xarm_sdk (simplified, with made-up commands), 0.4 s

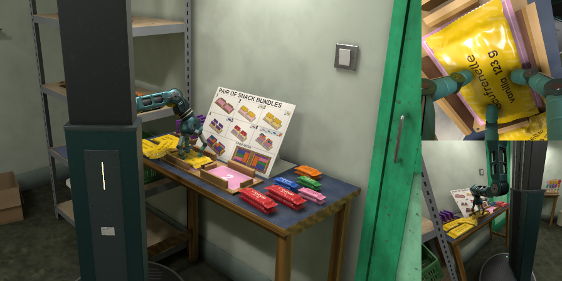R 189 -264 41, 0 0 -100, 19 98 0, 60, tips 0 -38 153, 33 19 153, -34 19 153. Base. Camera -1532 -385 730, 94 2 -34, 2 -100 1
arm.set_servo_cartesian([189.4, -264.3, 41.0, 179.8, -0.1, 169.3])
arm.set_gripper_position(347)
arm.move_thumb(0.0, -38.2, 152.7)
arm.move_index(33.2, 19.1, 153.0)
arm.move_middle(-33.7, 19.4, 152.8)
base.move(0.0, 0.0, 0.0)

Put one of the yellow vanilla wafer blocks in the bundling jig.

arm.set_servo_cartesian([191.4, -262.4, 60.3, 179.8, -0.1, 169.3])
arm.set_gripper_position(504)
arm.move_thumb(0.0, -55.3, 152.0)
arm.move_index(48.6, 28.4, 151.7)
arm.move_middle(-47.2, 27.2, 152.2)
base.move(0.3, 0.0, 0.0)
